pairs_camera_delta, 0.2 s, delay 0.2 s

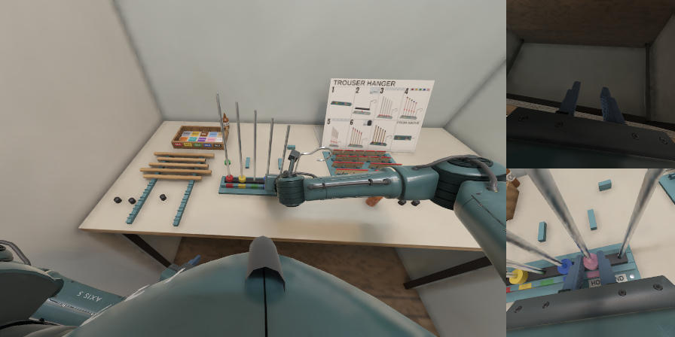R 95 36 598, 4 -7 100, 100 3 -4, 23. L -155 293 524, 25 -3 97, -94 -24 24, 35. Base. Head 3 46. Camera 1288, 0 -70 -72

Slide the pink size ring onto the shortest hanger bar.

R: position x=+0 y=+3 z=+1 rotation rx=-0.5 ry=+0.0 rz=-0.1 grip=+15 | L: position x=+0 y=+0 z=+0 | base forward=+0 left=+0 turn_left=+0.0 | head pan=+0.2 tilt=-0.1
